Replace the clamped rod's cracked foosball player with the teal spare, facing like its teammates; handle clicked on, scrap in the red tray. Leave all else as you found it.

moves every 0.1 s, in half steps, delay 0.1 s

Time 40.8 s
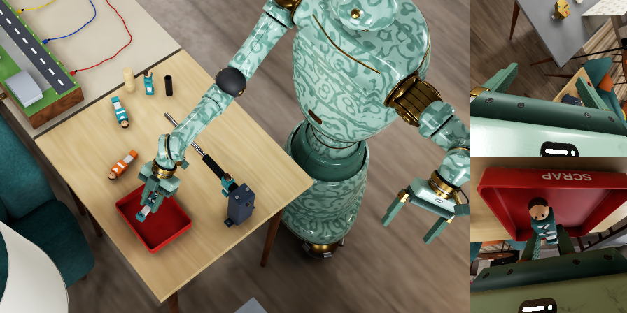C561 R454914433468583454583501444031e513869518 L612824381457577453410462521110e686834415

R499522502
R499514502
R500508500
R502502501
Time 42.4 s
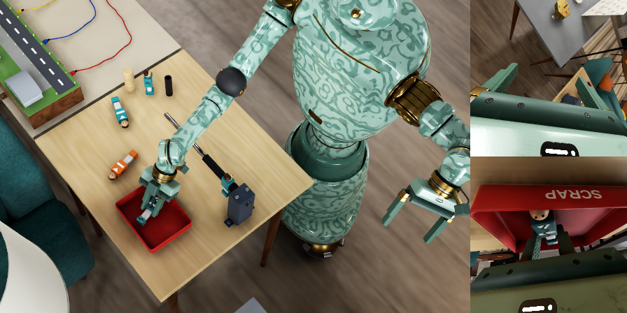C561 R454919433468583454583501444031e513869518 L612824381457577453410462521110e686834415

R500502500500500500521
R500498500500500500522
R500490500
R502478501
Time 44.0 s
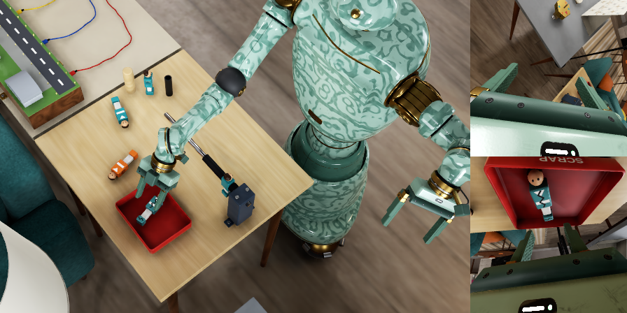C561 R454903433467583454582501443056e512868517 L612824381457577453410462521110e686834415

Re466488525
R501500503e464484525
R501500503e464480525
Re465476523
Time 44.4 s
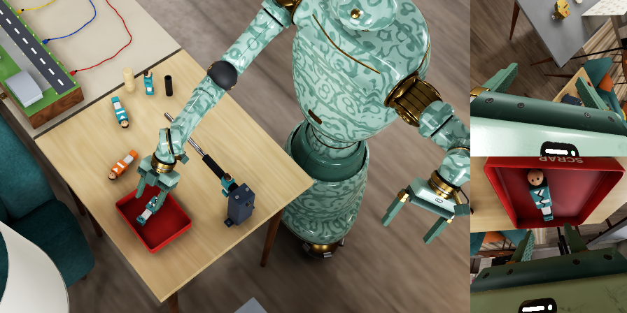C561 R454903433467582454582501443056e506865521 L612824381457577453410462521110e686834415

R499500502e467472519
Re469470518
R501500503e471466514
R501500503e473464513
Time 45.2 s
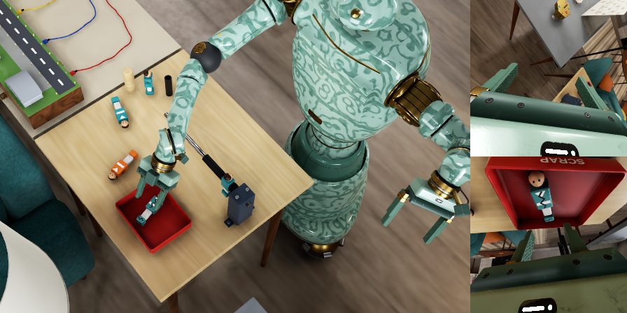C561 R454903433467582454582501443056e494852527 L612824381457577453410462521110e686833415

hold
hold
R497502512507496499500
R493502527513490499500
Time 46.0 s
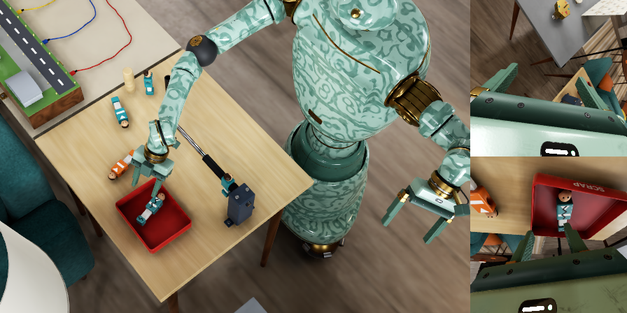C561 R450904446474591466590509457056e490849531 L612824381457577453410462521110e686833415

R470506607545466494500
R469506610547466495500
R467504610547466495500
R467502610547466495500
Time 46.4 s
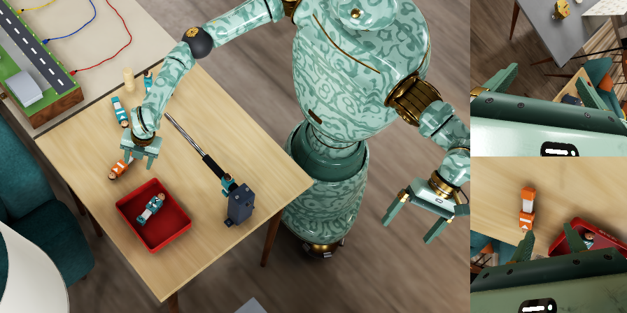C561 R443906469483598493598516485056e487846536 L612824381457577453410462521110e686833415

R468502608547466495500
R467502610547466495500
R464502611547466495500e494492510
R463500608547466495500e493494512
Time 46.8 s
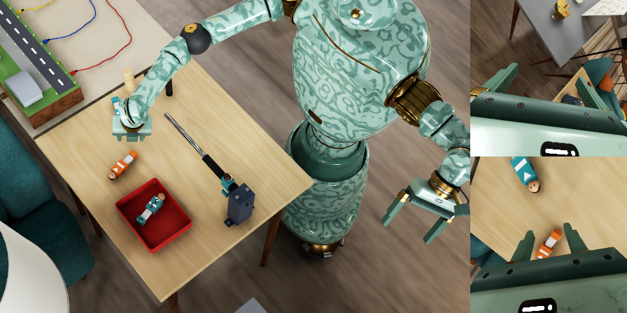C561 R436906492485596522598512515056e486845539 L612824381457577453410462521110e686833415

R466498601545468496500e494500515
R471500590538472496500
R479498565529480498500
R486498540517490500500
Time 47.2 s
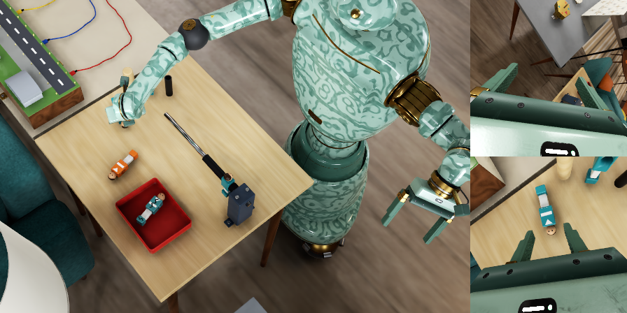C561 R429906512480587545592501539056e484845542 L612824381457577453410462521110e686833415

R495498517508496501500
hold
hold
hold
R498506506
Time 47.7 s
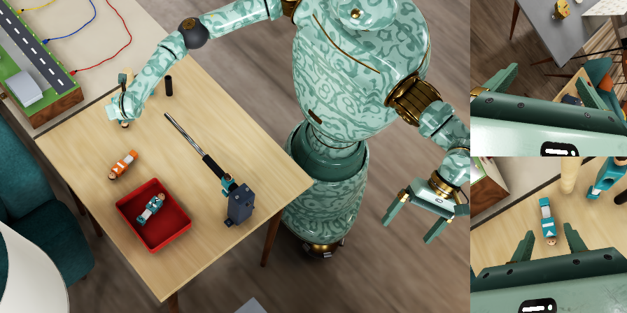C561 R428906515478584549591499542056e484845544 L612824381457577453410462521110e686833415

R493516512
R489530523500502500500
R486540529500504500496
R488544530
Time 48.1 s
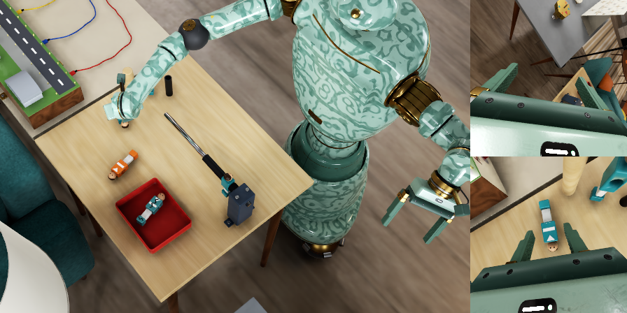C561 R426911519479584550591499541056e484847544 L612824381457577453410462521110e686833415

R490540526
R492532520
R495522513
R497510507
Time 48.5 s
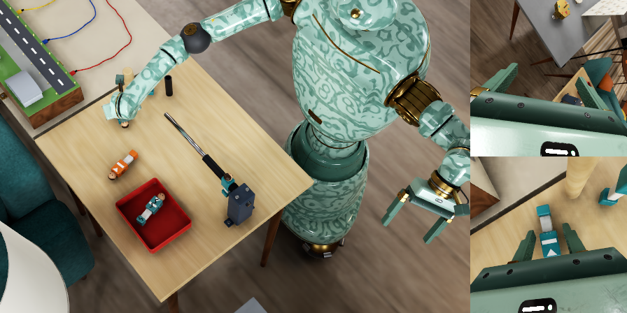C561 R424919524479584550592499540052e485850544 L612824381457577453410462521110e686833415

R499502504500500500497
R500498500500500500497
R501498498498500499460
R500500500498500499460
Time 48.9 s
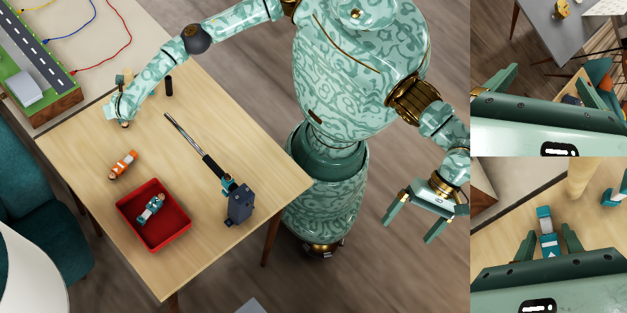C561 R424920524480584550592499540035e486851544 L612824381457577453410462521110e686833415

R501500503500500500490
R502500501500500500490
R500500500500500500490
hold
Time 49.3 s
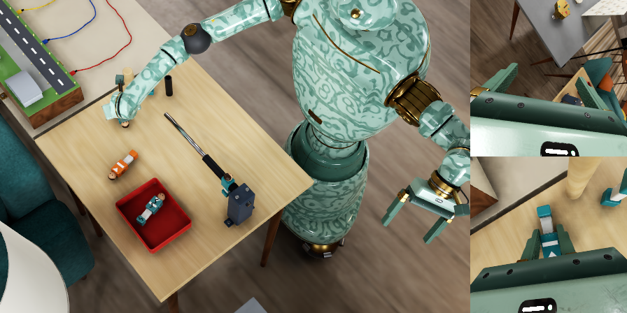C561 R424920524480584550592499540031e486851544 L612824381457577453410462521110e686833415

hold
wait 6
R502488501
R502474501
R502454501496502500500
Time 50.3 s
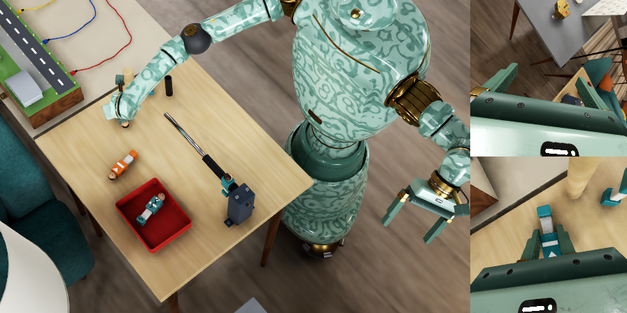C561 R424919524480584550592499540031e485851544 L612824381457577453410462521110e686833415

R507444499490506503500
R520456493474516507500e479476574
R532474489460526510500e483480592
R538486487453530509500
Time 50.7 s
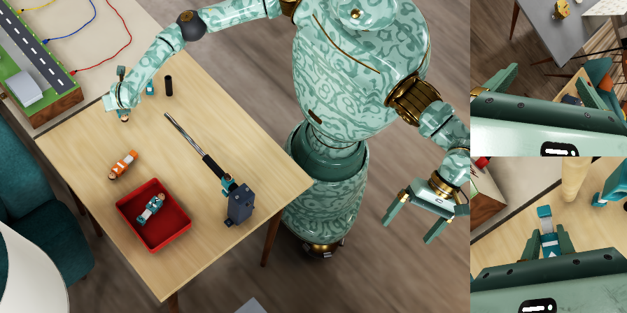C561 R426910523479588542594505535031e482846555 L612824381457577453410462521110e686833415

R538492485449530510500
R538492485448530512500
R536490484448530512500
R535490484449530510500
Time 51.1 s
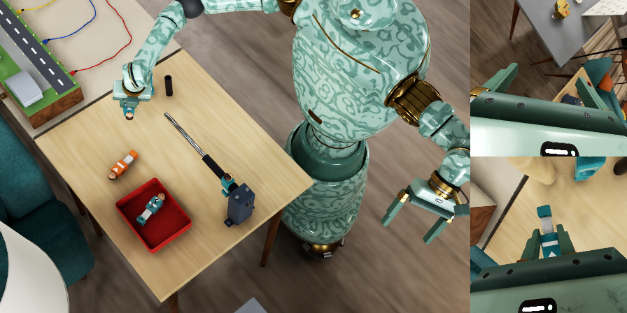C561 R433907520477596513597522509031e481845576 L612824381457577453410462521110e686834415

R535490484449532510500
R535488484448532512500
R534486485450530512500
R534486485450530512500
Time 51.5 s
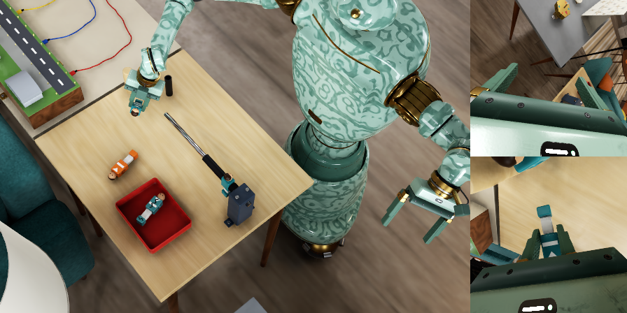C561 R440905517468593484593528477031e485844592 L612824381457577453410462521110e686833415

R531486487450530512500
R533486487448530512500
R532484489450530512500
R532482489450530512500
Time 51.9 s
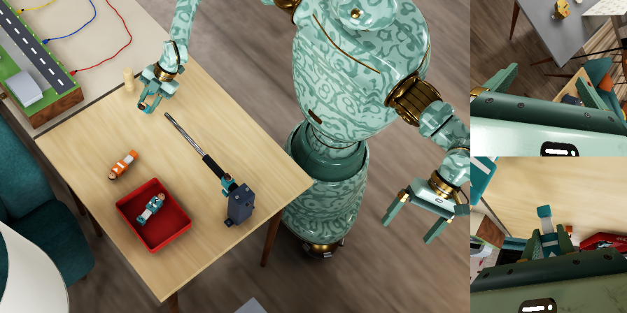C561 R447901514453579460582522447031e491844605 L612824381457577453410462521110e686833415

R532482489452528513500
R533484483459522512500
R533488477468518509500
R527492474483512506500
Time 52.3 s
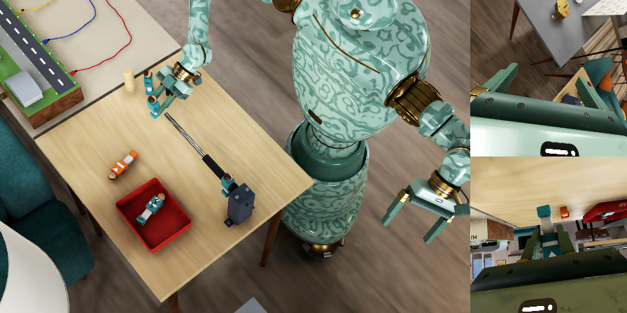C561 R455898511438558447568506427031e495847610 L612824381457577453410462521110e686833415

R522496478493504501500
R512496487
R503498497500500500500
hold
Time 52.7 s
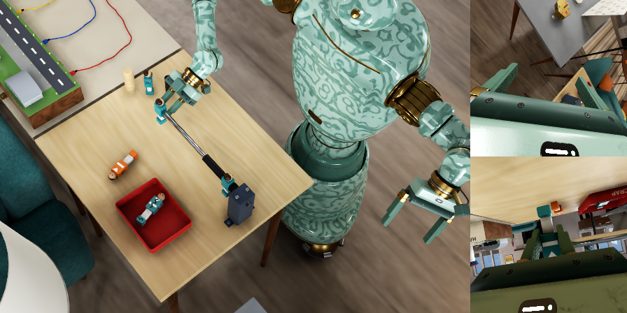C561 R459897507435552445565501424031e495852607 L612824381457577453410462521110e686833415

R500500500
hold
R504500495
R507498492
R511498489499500502500
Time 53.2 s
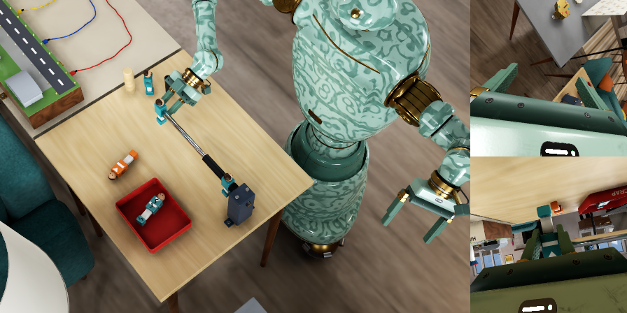C561 R460897506434552446565501424031e495853607 L612824381457577453410462521110e686833415

R511498489
R511500489
R508500490
hold
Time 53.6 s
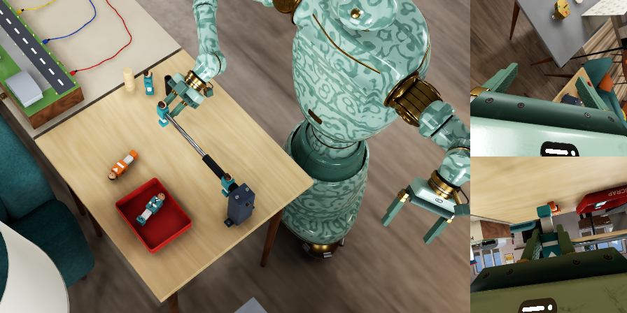C561 R461897504434552446564502423031e495855605 L612824381457577453410462521110e686833415

hold
hold
R509500493
R519500480e495512481
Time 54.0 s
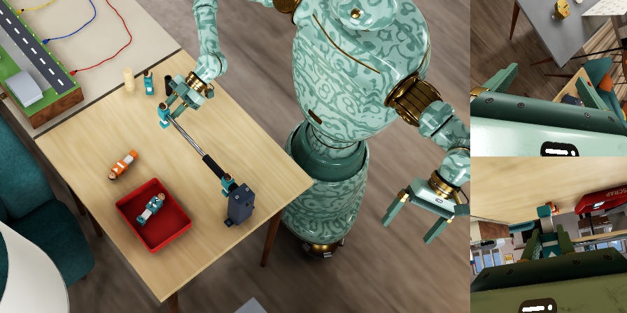C561 R462897503434552445564502424031e495856604 L612824381457577453410462521110e686833415

R535500462
R547498448
R552500439
R555500438
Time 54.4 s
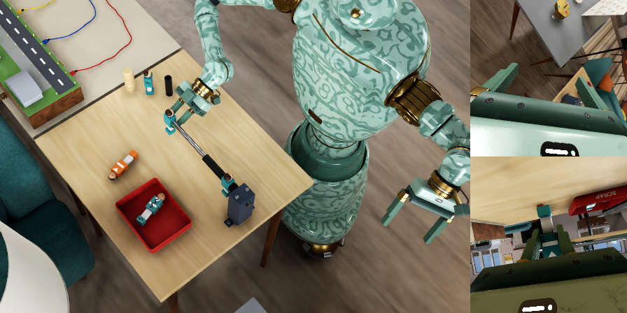C561 R468897496434552446564502423031e494862597 L612824381457577453410462521110e686833416

R556498436e506550427
R556498436
R556498436
R552498439
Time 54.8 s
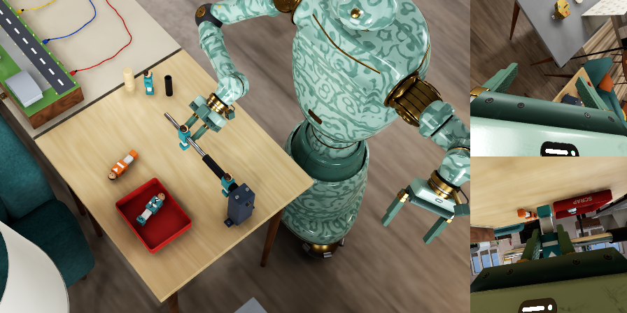C561 R480897482434552446564501423031e496873581 L612824381457577453410462521110e686833415

R544498449e519530436
R535498460
R526498472
R518498481
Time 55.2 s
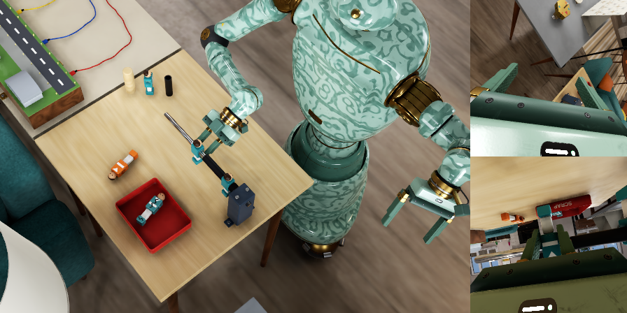C561 R489897470434552446564501423031e501881567 L612824381457577453410462521110e686833415

R510498491
hold
hold
R501498503500500500521
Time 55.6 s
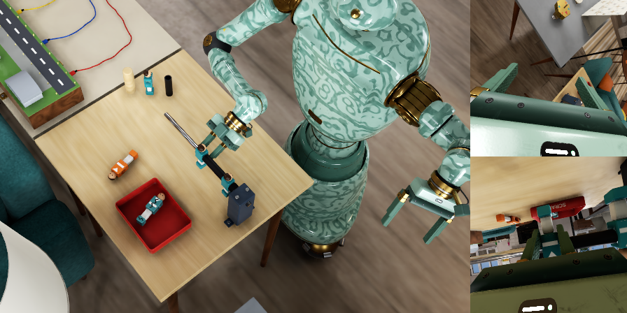C561 R492897468434552446564501423031e502882564 L612824381457577453410462521110e686833415

hold
hold
hold
hold
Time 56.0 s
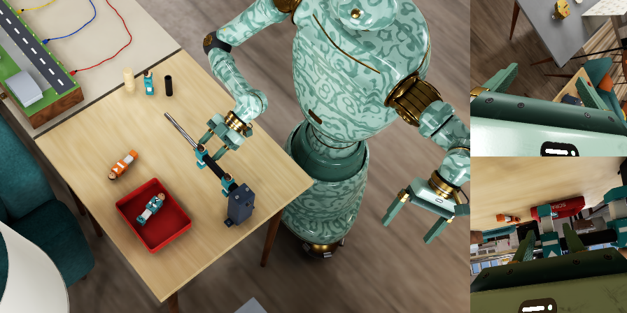C561 R492897468434552446564501423052e502882564 L612824381457577453410462521110e686833415

R507496505
R513490512500500500503
R522480520
R529474524e508508507
